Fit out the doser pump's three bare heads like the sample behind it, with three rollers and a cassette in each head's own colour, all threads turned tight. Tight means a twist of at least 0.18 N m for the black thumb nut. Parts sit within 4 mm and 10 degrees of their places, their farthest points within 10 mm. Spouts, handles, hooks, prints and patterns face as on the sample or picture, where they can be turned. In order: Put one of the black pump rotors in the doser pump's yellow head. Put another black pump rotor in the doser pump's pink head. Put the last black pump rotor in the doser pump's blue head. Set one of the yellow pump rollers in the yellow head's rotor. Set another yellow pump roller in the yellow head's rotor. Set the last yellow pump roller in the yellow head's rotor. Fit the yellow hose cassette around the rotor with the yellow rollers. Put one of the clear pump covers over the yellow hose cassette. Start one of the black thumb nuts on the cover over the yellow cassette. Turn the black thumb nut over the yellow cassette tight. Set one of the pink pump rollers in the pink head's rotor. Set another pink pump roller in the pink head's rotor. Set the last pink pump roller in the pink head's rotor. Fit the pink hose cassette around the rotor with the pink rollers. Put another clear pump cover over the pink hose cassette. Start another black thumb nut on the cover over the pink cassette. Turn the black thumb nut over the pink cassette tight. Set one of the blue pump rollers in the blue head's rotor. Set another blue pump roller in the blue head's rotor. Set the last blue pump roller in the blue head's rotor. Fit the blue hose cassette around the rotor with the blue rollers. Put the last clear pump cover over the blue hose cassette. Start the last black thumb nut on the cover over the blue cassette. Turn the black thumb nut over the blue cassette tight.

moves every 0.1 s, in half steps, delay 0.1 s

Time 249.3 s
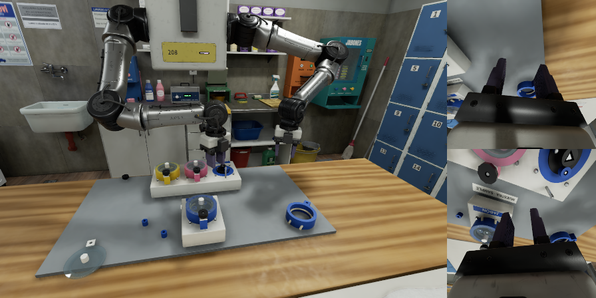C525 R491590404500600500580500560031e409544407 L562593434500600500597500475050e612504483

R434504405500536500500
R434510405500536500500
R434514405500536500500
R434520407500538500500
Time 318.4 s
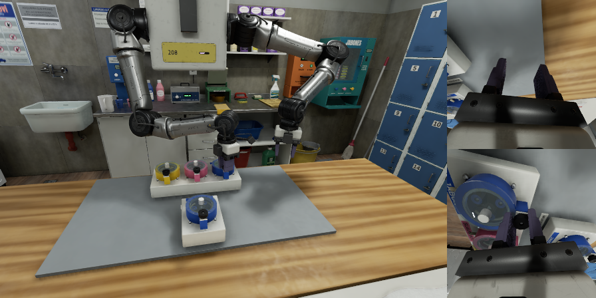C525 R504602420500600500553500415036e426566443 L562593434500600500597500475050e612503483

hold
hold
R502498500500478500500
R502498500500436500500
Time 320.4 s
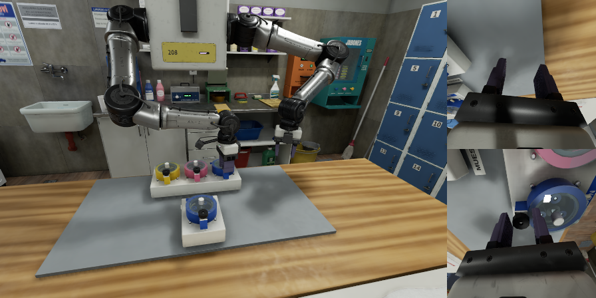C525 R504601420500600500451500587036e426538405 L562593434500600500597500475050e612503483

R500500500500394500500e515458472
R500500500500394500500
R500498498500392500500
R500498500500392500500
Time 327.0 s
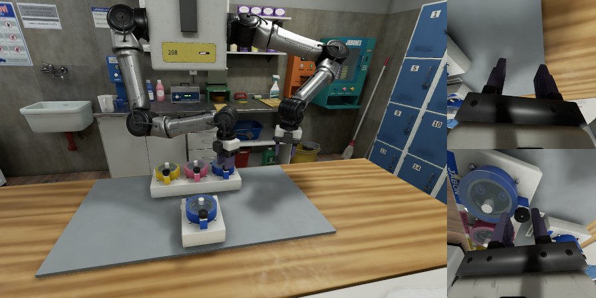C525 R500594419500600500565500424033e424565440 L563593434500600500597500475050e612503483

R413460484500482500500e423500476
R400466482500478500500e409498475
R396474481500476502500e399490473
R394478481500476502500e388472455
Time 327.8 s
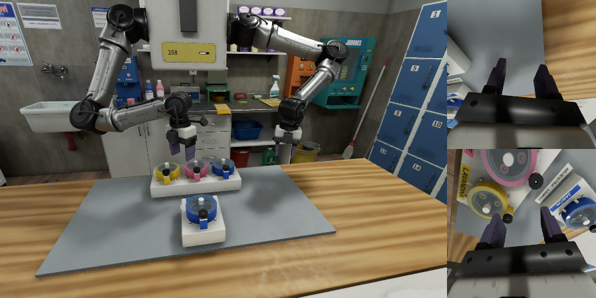C525 R460584411500600500585500447060e380553423 L562593434500600500597500475050e612503483

R392486480500478500500e390450502
R392488480500478500500e392444511
R390488480500476502500
R390490480500476502500
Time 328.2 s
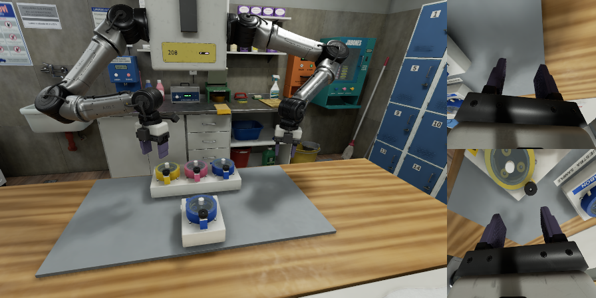C525 R437581407500600500592500462060e357541425 L562593434500600500597500475050e612503483

R392490480500476500500
R398490481502478500500
R419492485502482500500
R447496488500488500500e461468523
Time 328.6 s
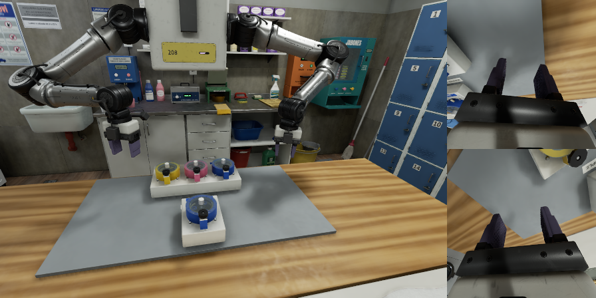C525 R415579403500600500598500478060e340527431 L562593434500600500597500475050e612503483

R474500495
hold
hold
hold
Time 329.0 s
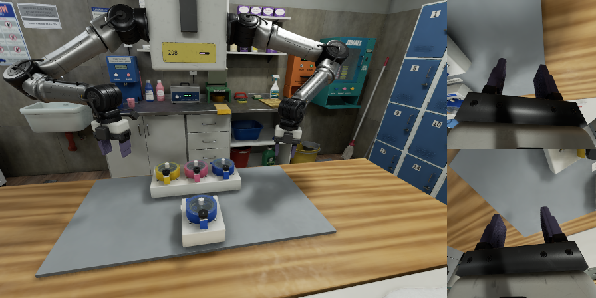C525 R413579403500600500598500479060e337526433 L562593434500600500597500475050e612503483

hold
hold
hold
hold
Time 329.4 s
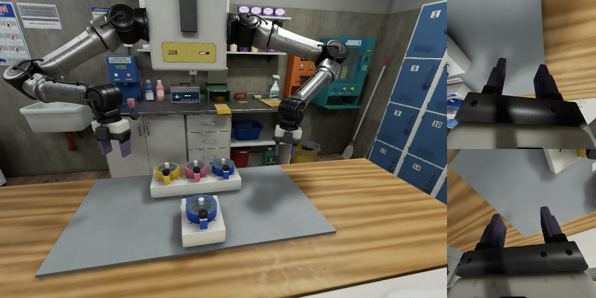C525 R413579403500600500598500479060e337526433 L562593434500600500597500475050e612503483

hold
hold
hold
hold
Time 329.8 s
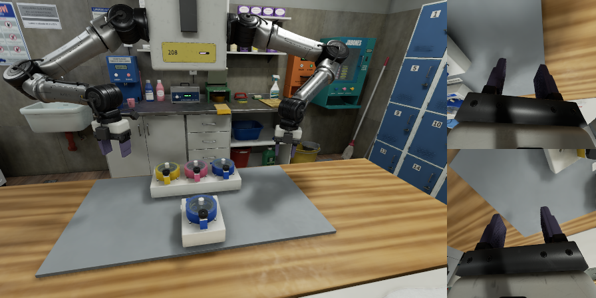C525 R413579403500600500598500479060e337526433 L562593434500600500597500475050e612503483

done
